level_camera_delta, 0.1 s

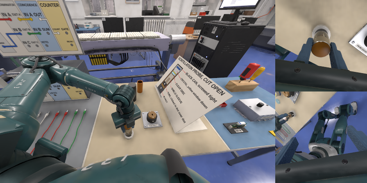R 355 225 63, -51 85 15, 76 52 -38, 110. L -47 420 219, -1 100 0, 88 1 47, 37. Base. Head 18 41. Camera 499, 0 66 75, 100 0 0

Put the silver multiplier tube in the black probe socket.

L500493500500500500494
